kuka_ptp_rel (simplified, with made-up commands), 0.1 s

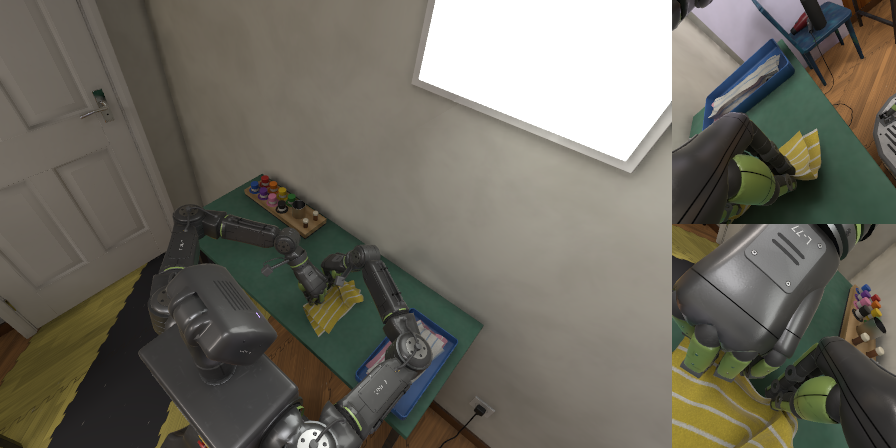R joints 78 7 -79 71 96 -65 -36, 482 111 73, 0 -3 -100, -9 100 -3, 0, tips 15 43 126, 27 48 125, 5 51 127, -13 47 122, -28 49 109. L joints 81 54 -87 117 103 -55 -34, 382 110 71, 0 -2 -100, -2 100 -2, 0, tips 12 -39 125, 17 -51 125, 5 -51 126, -12 -47 122, -28 -49 110. Torso joints 332. Base. Camera -64 -327 1076, 54 43 -72, 66 -75 5

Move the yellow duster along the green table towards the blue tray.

R: PTP_REL {A1 -0.31, A2 -0.83, A3 -0.22, A4 -0.53, A5 -0.43, A6 0.42, A7 0.21}
R: GRIP(0.4)
L: PTP_REL {A1 -0.65, A2 1.03, A3 -0.05, A4 0.23, A5 0.08, A6 0.19, A7 -1.09}
L: GRIP(0.5)
